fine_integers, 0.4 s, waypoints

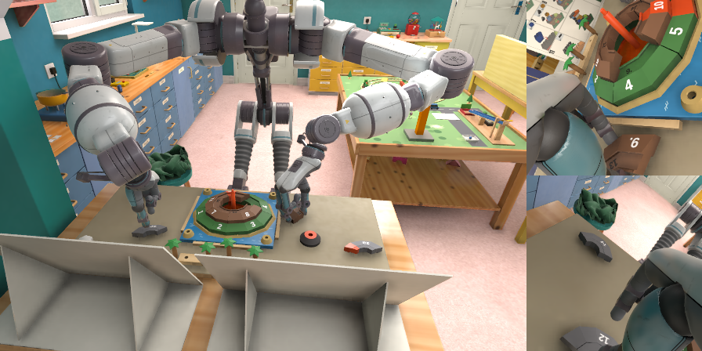R 740 -216 80, 3 0 -100, -99 -14 -3, 20, tips 21 30 153, 23 86 155, 9 54 93. L 635 181 38, 17 17 -97, -67 74 2, 19, tips 21 -30 153, 23 -85 155, 9 -54 90. Base. Camera 1430 183 648, -85 -10 -52, -12 99 0
74049,-21606,7963,-23534,20520,-275,1999,2137,2975,15297,2262,8631,15521,863,5397,9291,63486,18082,3776,-10399,27248,1513,1910,2150,-2992,15285,2264,-8508,15467,869,-5375,9035,0,0,0

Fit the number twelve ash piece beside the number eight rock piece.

74045,-21602,7970,-23535,20520,-276,1949,2154,2991,15334,2230,8597,15451,846,5413,9285,63290,17357,5594,-8195,27930,1249,410,2239,-4201,15019,2428,-7223,15201,880,-5374,8406,1,-13,-3
